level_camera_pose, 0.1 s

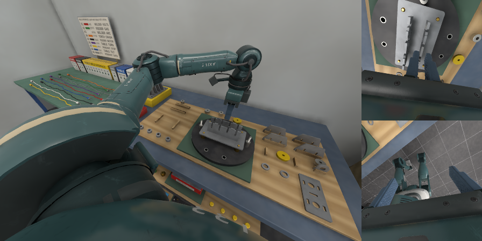R 325 95 -42, 0 100 0, 66 0 -76, 110. L 192 295 386, -1 100 0, 49 1 87, 13. Base. Head 49 40. Camera 439, 0 64 77, 100 0 0
R581524240500600500566500424110 L548574347499600500549501587013 B500500500 E500500

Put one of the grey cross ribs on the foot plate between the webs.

L548572347499600500549501587013
